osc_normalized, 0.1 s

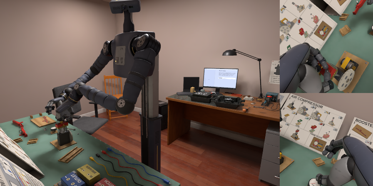R 498 -282 983, 29 51 -81, 83 29 48, 46, tips 15 16 124, 24 77 126, 7 77 126, -10 40 66, -21 39 60. L 472 -60 989, 0 -1 -100, -97 25 0, 1, tips 17 -33 106, 19 -55 109, 6 -44 74, -10 -41 66, -22 -39 60. Base. Camera 637 978 1383, -54 -81 -23, -83 56 -2

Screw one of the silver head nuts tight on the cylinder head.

[0.000, 0.000, 0.000, 0.000, 0.000, 0.000, 0.04, 0.000, 0.000, 0.000, 0.000, 0.000, 0.000, 0.000, 0.000, 0.000, 0.000, 0.000, 0.000, 0.000, 0.000, 0.000, 0.000, 0.001, 0.002, 0.003, 0.010, -0.015, 1.00, 0.000, -0.015, -0.012, 0.001, 0.016, -0.010, -0.003, -0.001, -0.009, 0.000, 0.000, -0.007, 0.005, -0.006, -0.007, 0.000, 0.000, 0.000]
